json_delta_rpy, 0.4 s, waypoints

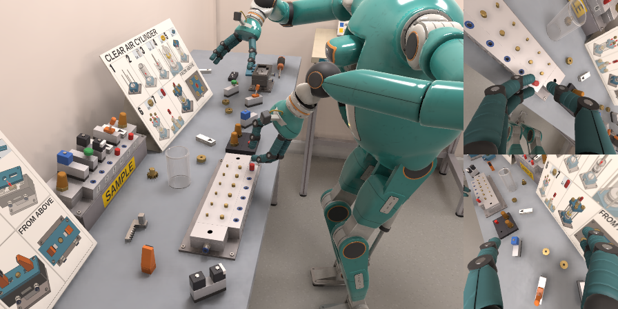R 469 -89 1024, 48 56 -68, 72 -69 -7, 126, tips 0 -75 146, 12 74 147, -12 74 147. L 426 326 950, 53 -21 -82, 36 -82 45, 18, tips 0 18 145, 12 -17 147, -12 -17 146. Base. Camera 512 1128 1438, -3 -85 -53, -100 3 0

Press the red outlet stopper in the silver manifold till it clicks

{"right": {"position": {"x": -3.5, "y": -97.4, "z": 18.8}, "rotation": {"roll": 1.2, "pitch": -1.9, "yaw": -1.8}, "thumb": {"thumb_x": 0.0, "thumb_y": 0.1, "thumb_z": 0.0}, "index": {"index_x": 0.0, "index_y": -0.1, "index_z": 0.0}, "middle": {"middle_x": 0.0, "middle_y": -0.1, "middle_z": 0.0}}, "left": {"position": {"x": 4.0, "y": 1.4, "z": -4.8}, "rotation": {"roll": 9.3, "pitch": 8.6, "yaw": -11.5}, "thumb": {"thumb_x": 0.0, "thumb_y": 0.1, "thumb_z": 0.0}, "index": {"index_x": 0.0, "index_y": -0.1, "index_z": 0.0}, "middle": {"middle_x": 0.0, "middle_y": -0.1, "middle_z": 0.4}}}
